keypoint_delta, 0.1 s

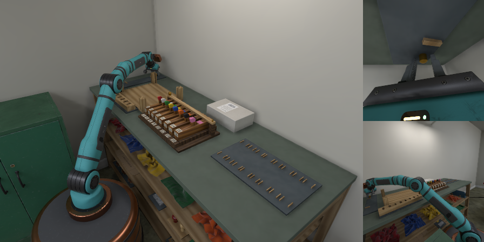R -232 721 2032, 24 82 51, -90 0 43, 36. Base. Camera 1610, 0 51 86, 100 1 0

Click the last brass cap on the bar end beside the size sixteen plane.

R500502500 B500500500
